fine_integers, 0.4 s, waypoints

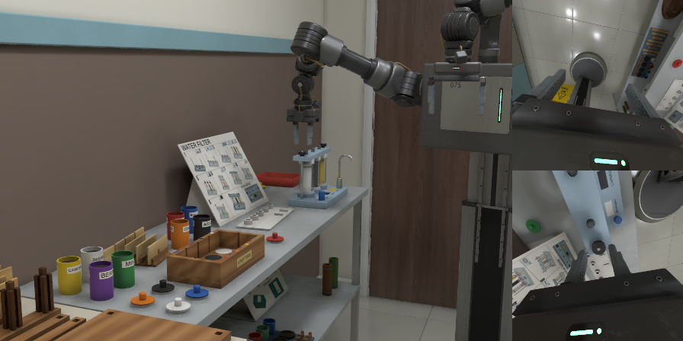R 176 -618 242, 0 0 -100, -24 97 0, 40. L 453 80 407, 0 0 -100, 26 -97 0, 110. Base. Camera 1994 758 528, -74 -65 -17, -66 75 0
17602,-61761,24221,3754,-31146,-5,4009,45255,8048,40720,-31110,-4098,-10,11000,0,0,0

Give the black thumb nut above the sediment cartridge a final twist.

18179,-61513,20378,9523,-29944,0,4009,45212,8047,40737,-31112,-4098,-9,11000,-1,1,-2
